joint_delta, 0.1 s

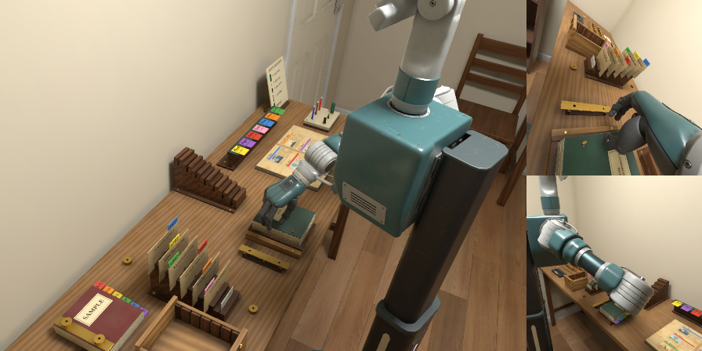R joints 56 51 -102 127 35 -29 14, 312 20 88, 7 16 -98, 20 97 17, 33, tips 15 23 124, 24 70 126, 6 71 125, -10 40 66, -22 40 59. Torso joints 792. Base. Camera -276 758 955, 53 -60 -60, -70 -71 9

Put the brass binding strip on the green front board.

R637374386453683498353501t500500500i500500500r500500500l500500500
